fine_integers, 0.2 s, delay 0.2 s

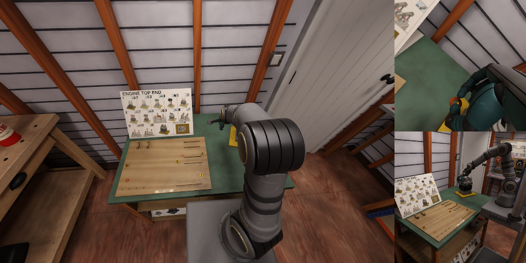R 520 -2 191, -1 0 -100, 99 -14 -1, 6, tips 14 25 91, 15 50 91, 5 37 55. Base. Camera 17 154 745, 65 -4 -76, -6 -100 0
51951,-238,19114,-23690,-20565,59,559,1447,2510,9084,1549,4997,9122,534,3661,5464,0,0,0

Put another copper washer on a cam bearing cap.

57383,-12139,22991,-24718,-19335,26,0,1548,2894,8871,1608,4615,8946,531,3662,5453,-8,16,0
